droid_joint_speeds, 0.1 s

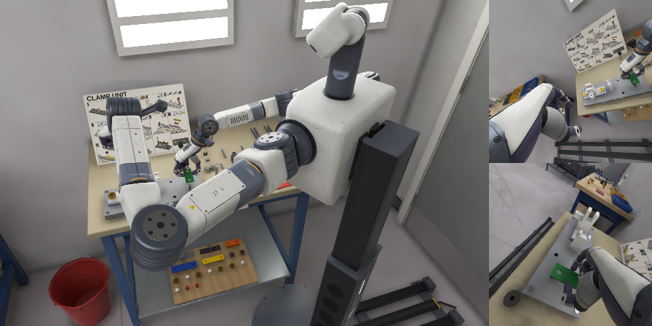R joints 60 8 -82 67 74 -46 -2, 550 122 71, -17 9 -98, 51 86 -2, 16, tips 17 25 107, 17 67 108, 6 45 64, -10 42 58, -22 41 52. L joints 72 93 -54 121 88 -70 20, 450 400 388, 0 0 -100, -98 18 0, 25, tips 15 -19 125, 15 -75 125, 7 -43 74, -10 -40 66, -22 -39 60. Torso joints 835. Base. Camera -319 777 1015, 51 -58 -63, -74 -67 2

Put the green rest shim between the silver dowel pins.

[-0.05, -0.03, -0.04, -0.10, 0.06, 0.10, -0.15, 0.99, 0.000, 0.000, 0.000, 0.000, 0.000, 0.000, 0.000, 0.000, 0.000, 0.000, 0.000, 0.000, 0.000, 0.000, 0.000, 0.00, 0.00, 0.00, 0.01, 0.00, 0.00, 0.00, 0.73, 0.000, 0.000, 0.000, 0.000, 0.000, 0.000, 0.000, 0.000, 0.000, 0.000, 0.000, 0.000, 0.000, 0.000, 0.000, 0.002, 0.000, 0.000, 0.00]
